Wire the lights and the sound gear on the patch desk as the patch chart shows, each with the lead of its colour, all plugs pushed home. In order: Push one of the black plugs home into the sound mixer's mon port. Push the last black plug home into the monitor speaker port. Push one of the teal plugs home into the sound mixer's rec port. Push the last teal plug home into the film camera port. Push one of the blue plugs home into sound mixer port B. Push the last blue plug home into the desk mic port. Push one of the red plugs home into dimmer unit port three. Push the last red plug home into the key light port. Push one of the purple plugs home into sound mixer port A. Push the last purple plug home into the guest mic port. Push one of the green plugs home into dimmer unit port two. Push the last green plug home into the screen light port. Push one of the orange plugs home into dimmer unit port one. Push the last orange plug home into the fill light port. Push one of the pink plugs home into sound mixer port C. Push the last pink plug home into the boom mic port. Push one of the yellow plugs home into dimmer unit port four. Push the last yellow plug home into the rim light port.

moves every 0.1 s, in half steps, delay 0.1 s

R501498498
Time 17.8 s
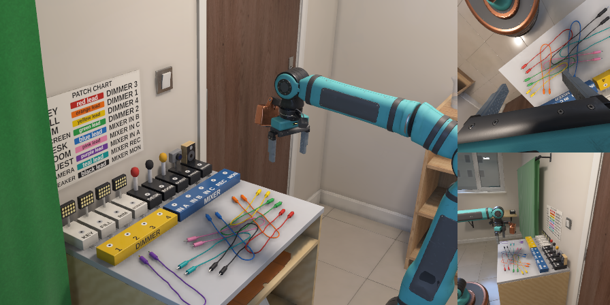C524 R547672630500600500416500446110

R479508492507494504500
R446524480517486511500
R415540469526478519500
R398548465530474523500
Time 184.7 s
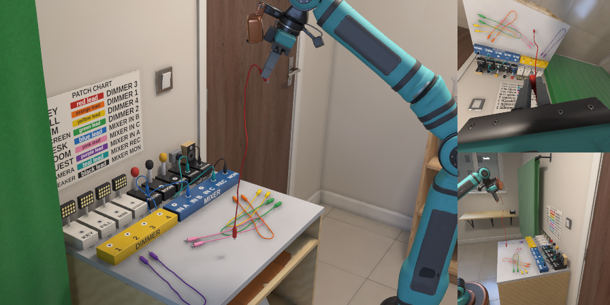C524 R523598596460591503494500400012

hold
hold
hold
hold
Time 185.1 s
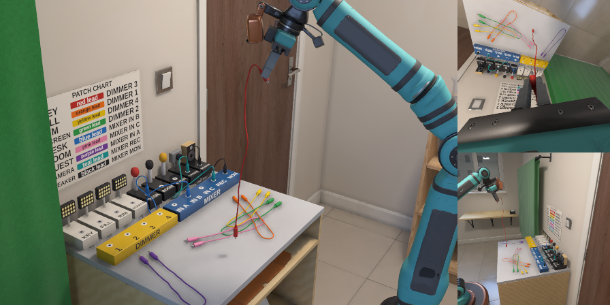C524 R523598596460591503494500400012

hold
hold
hold
hold
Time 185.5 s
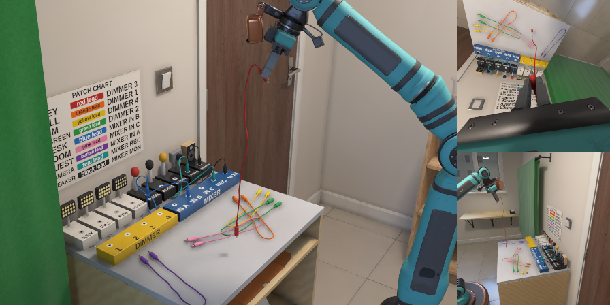C524 R523598596460591503494500400012

hold
hold
hold
hold
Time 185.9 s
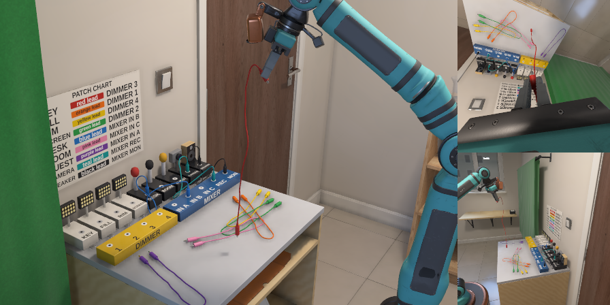C524 R523598596460591503494500400012

hold
hold
hold
hold
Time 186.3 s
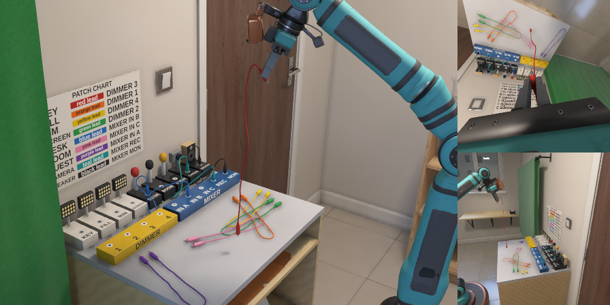C524 R523598596460591503494500400012

hold
hold
hold
hold
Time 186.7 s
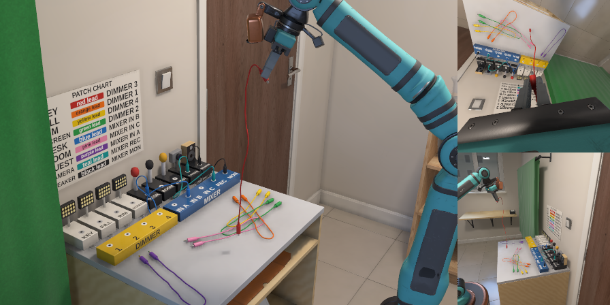C524 R523598596460591503494500400012

hold
hold
hold
hold
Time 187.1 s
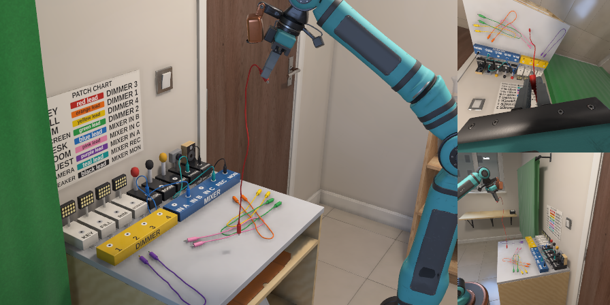C524 R523598596460591503494500400012

hold
hold
hold
hold
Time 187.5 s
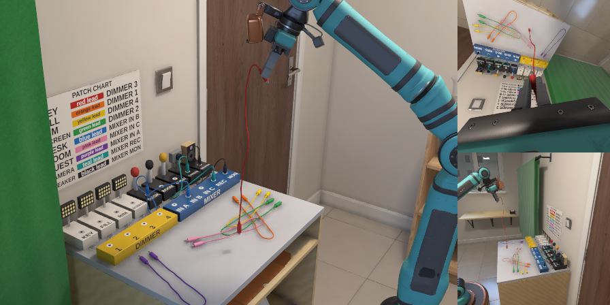C524 R523598596460591503494500400012

hold
hold
hold
hold
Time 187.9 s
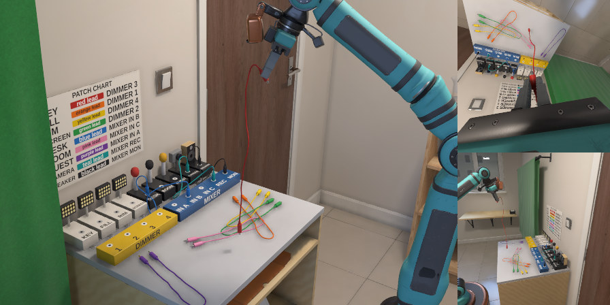C524 R523598596460591503494500400012

R496538494500516502500
R485576491500532504500
R463608493503544508500
R441614500504546512500
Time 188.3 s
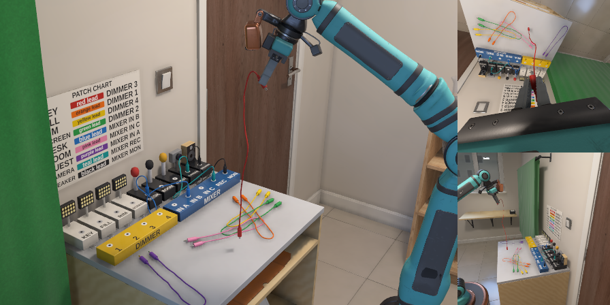C524 R520607595459591508481500402012

R414606511505542515500
R394596520507538519500
R382586526509532520500
R378582528511530522500
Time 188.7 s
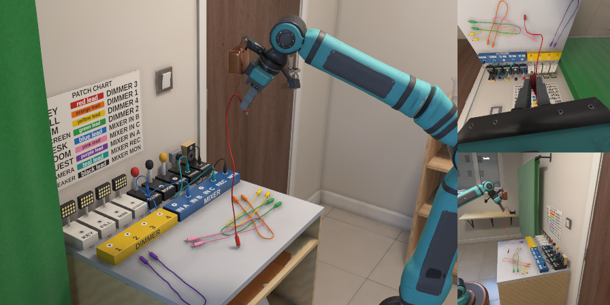C524 R505624598455587521459500409012

R380584530510528522500
R383586529511526522500
R387590527511524521500
R389594529512524521500
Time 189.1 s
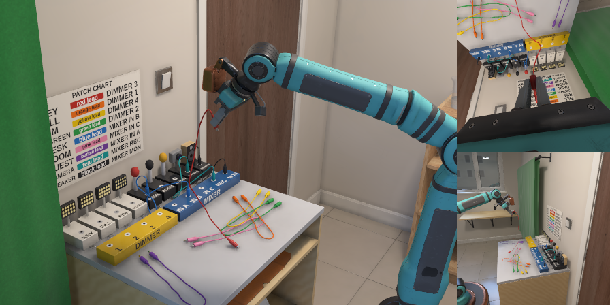C524 R486638603449580532446500416012

R391598527513524520500
R394600527514524517500
R397600526515522516500
R399602527515522516500
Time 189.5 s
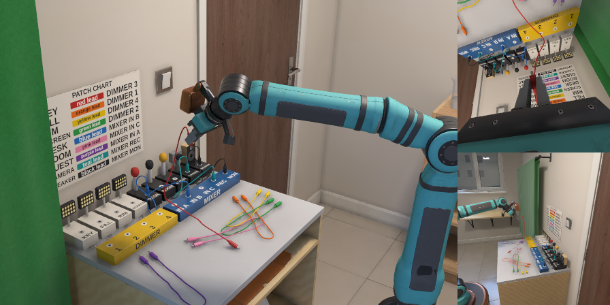C524 R471652607447573543436500423012

R403606525513520515500
R410610525512520513500
R416616522511518512500
R424620520511518511500
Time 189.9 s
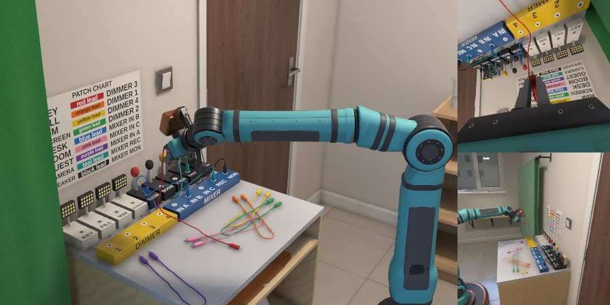C524 R453672612448565556427500432012

R431624518510516510500
R440628516510514509500
R445630516509512508500
R449632515509512508500
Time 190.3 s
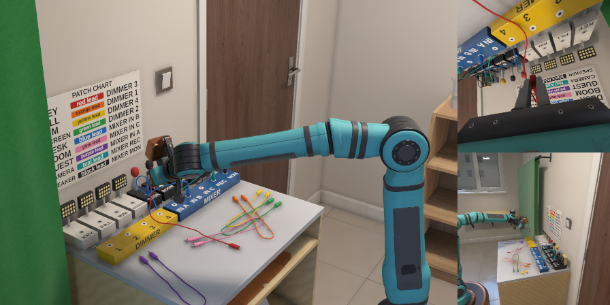C524 R442692614450559563421500438012

R456622511508510506500
R466608509506508505500
R479584505
R490564503
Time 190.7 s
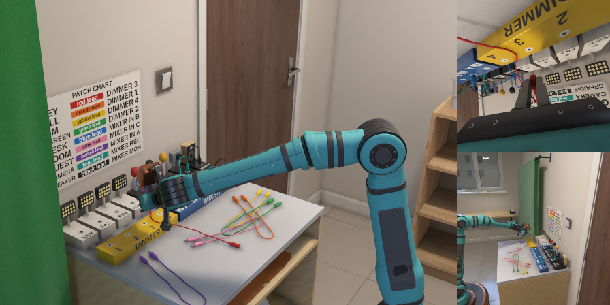C524 R436711616452555568418500442012

R497540500
R500524500
hold
hold
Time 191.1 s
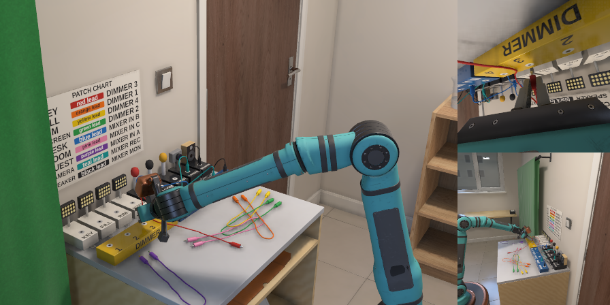C524 R435717616452555568418500442012

hold
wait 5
R504502501503502502500
R504508501507502505500
R503512500508500506500
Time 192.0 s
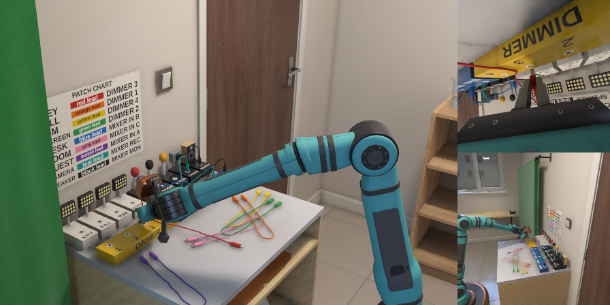C524 R435717617452554569418500443012

R503510500
R503508500
R503508500500500500500
hold
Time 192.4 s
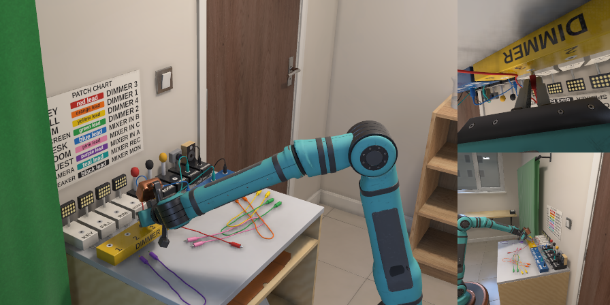C524 R435720617450551570418500442012

hold
hold
hold
R502508501
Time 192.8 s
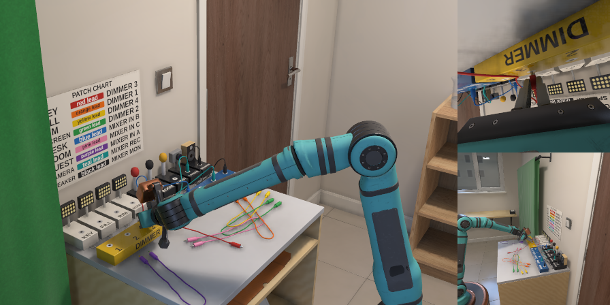C524 R435720617451551570418500443012

R500514500
R500520500
R500524500
R500524500
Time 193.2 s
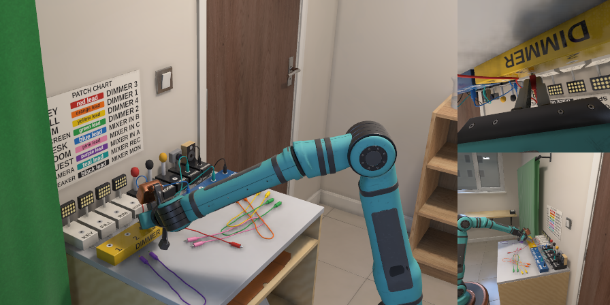C524 R435722616450550571418500443012

hold
hold
hold
R500504500
R502494501
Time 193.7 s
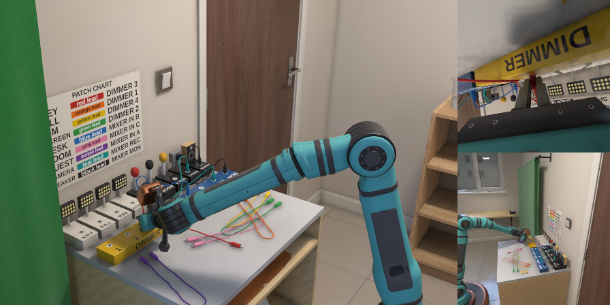C524 R435722616450549571418500443012

hold
hold
R500496500
hold
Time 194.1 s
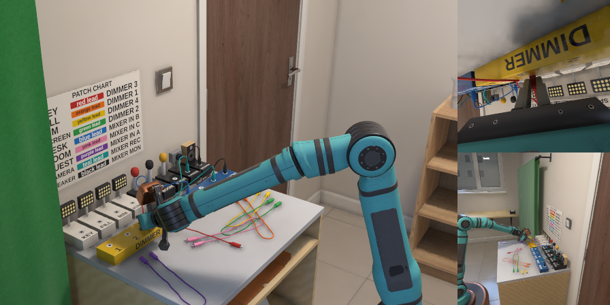C524 R435722617451552570418500443012

hold
R500496500500500503514
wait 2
R503496500500500500500
hold
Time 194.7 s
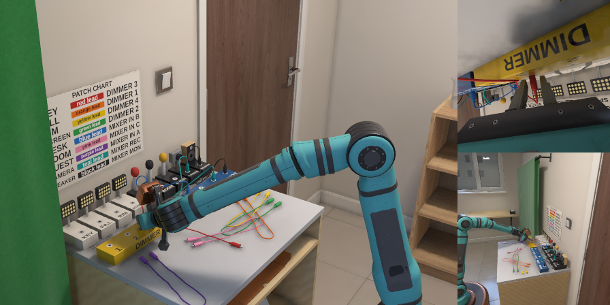C524 R435722617451551570418500443026

hold
hold
R513480485
R523460470498500499500
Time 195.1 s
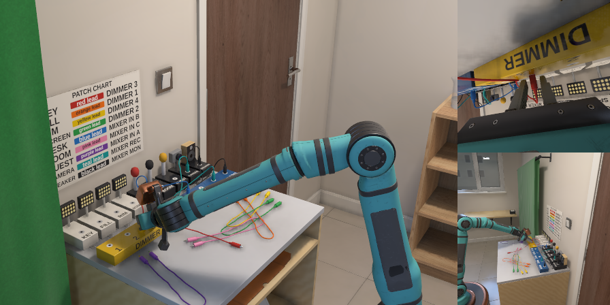C524 R435722616451551570418500443026

R532426461492500494500
R537400465485498490500
R551398472475494483500
R571410479469490478500
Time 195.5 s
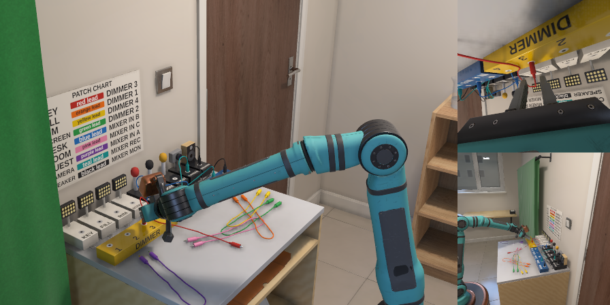C524 R439711611452556568418500442026

R593432483464486475500
R605448485464484471500
R611460484463482469500
R613464483464482469500
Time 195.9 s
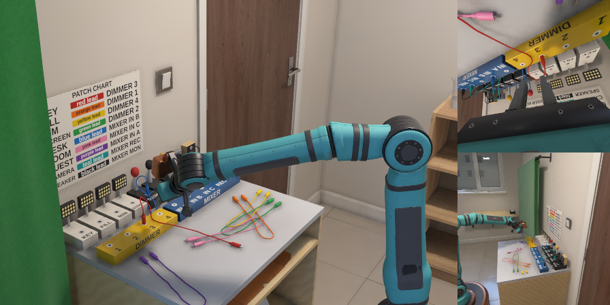C524 R456700608458576550423500436026

R615466481465482468500
R617466483467482468500
R617466483468482467500
R617466483467482465500
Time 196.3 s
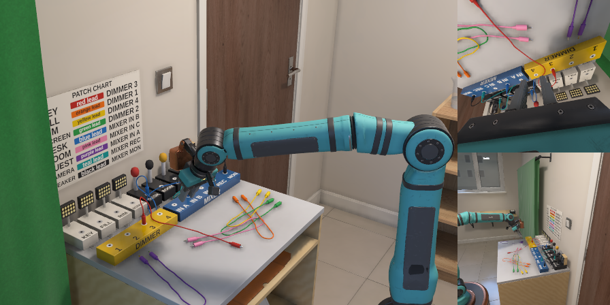C524 R474694606469590531430500428026

R618466484468482464500
R615466484469484463500
R606470487473484466500
R595472489477486469500
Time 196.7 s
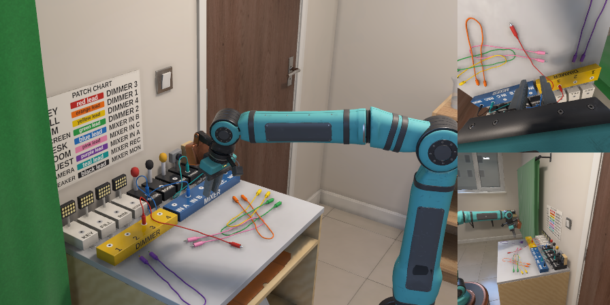C524 R492689603484598512438500422026

R575478492481490476500
R558484494486492481500
R536490496
R522494499496498491500
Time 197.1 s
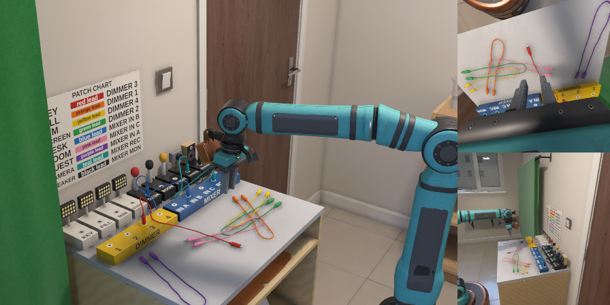C524 R502687602495600503442499418026

hold
hold
hold
R506516498495500493500
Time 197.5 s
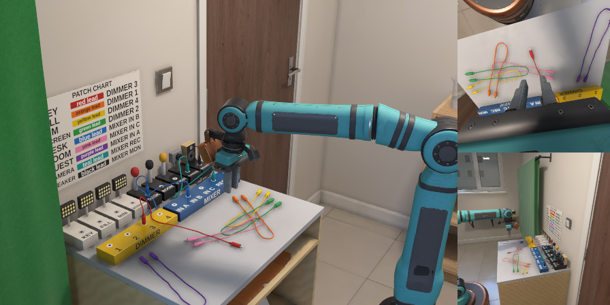C524 R503686602497600502443500418026

R509536496490498485500
R514564495483496475500
R514584492477494467500
R519596492475494461500
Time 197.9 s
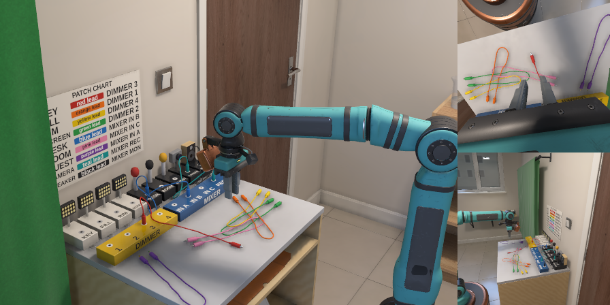C524 R504693601505600496444500417026

R519600489474494457500
R521600491474494457500
R521600491473494458500
R517590494475494461500
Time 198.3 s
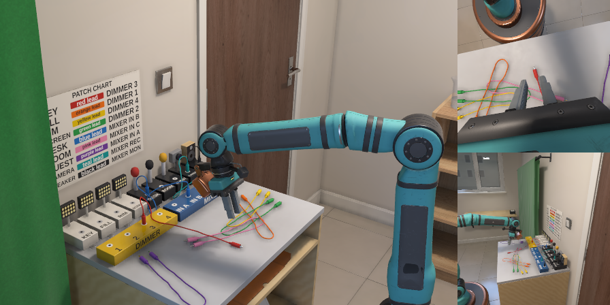C524 R507711600531593481447500415026

R515580493479494466500
R512562493483494473500
R510546494488496479500
R508526498
